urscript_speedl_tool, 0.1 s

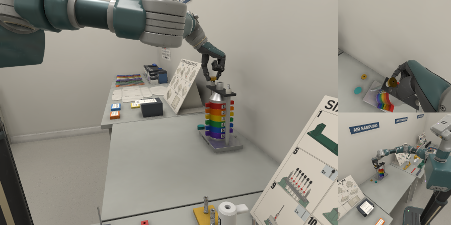R 165 145 864, 0 100 0, 98 0 19, 13, tips 12 27 125, 20 64 125, 6 45 69, -10 42 62, -22 41 56. Base. Camera 388, -2 31 95, 100 5 0

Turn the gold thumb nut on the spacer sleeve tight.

speedl(in_tool([0.000, 0.000, 0.000, 0.00, 0.00, 0.00]), a=5)
rq_move(255)
set_thumb([-0.011, -0.080, 0.019])
set_index([-0.017, 0.077, 0.024])
set_middle([0.000, 0.000, 0.000])
set_ring([0.000, 0.000, 0.000])
set_little([0.000, 0.000, 0.000])
set_base([0.000, 0.000, 0.00])
